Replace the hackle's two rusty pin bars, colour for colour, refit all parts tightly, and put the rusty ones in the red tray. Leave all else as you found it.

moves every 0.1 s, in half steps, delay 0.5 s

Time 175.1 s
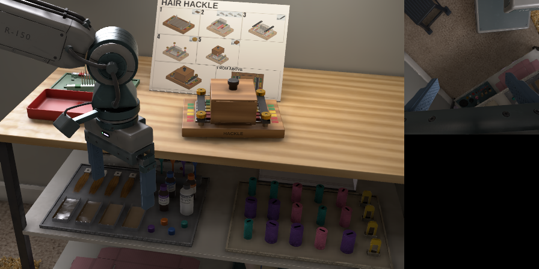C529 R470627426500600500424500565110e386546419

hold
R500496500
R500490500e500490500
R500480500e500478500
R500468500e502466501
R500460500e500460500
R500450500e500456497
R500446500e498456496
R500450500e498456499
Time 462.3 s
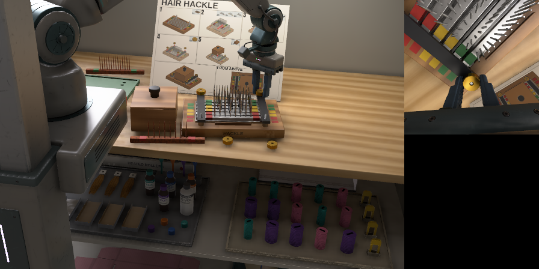C529 R549665603501600499432501574026e486555569

R496500499500620500500
R496500499500620500500
R497500500500618500500
R497500500501618501500
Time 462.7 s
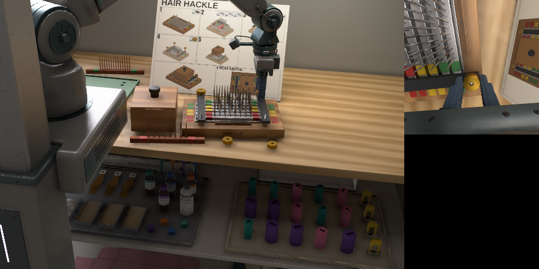C529 R549665603501600499522500597026e481558575

R499500501500620500500e481524520
R499500501500622500500
R500500500500620500500
R500500500500620500500
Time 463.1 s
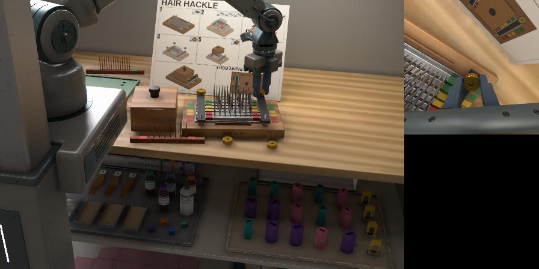C529 R549665603501600499583500555026e478561578

R500500500500614500500
R499500499500576500500
hold
hold
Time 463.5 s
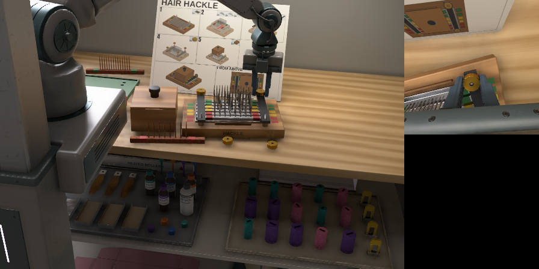C529 R549665603501600499593499463026e473566583

hold
hold
hold
hold
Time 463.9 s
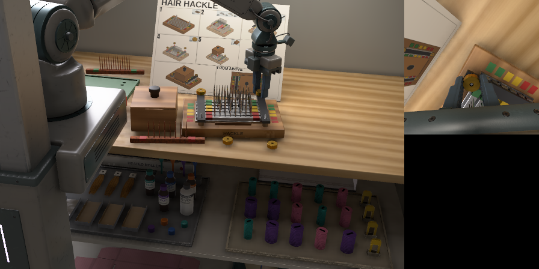C529 R549665603501600500554499416026e472568584

R500502497
hold
hold
R500502497500502500514
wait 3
R501490501500498500500
R501472501500494500500
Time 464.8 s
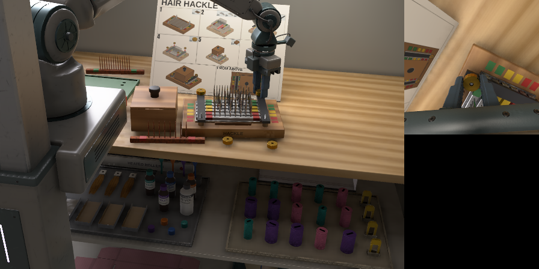C529 R549665603501600500552499415029e471568584

R503460497500478500500e496480499
R505460489500452500500
R517470467500430500504
R533480438500420500500
R540492417499414501500
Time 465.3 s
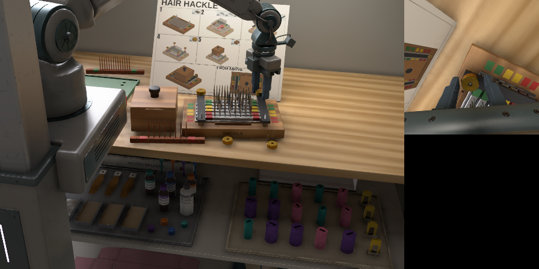C529 R549665603501600500552499414040e472567584

R540498411500410500500
R531502411500408500500
R518502410500408500500
R504502411500408500500
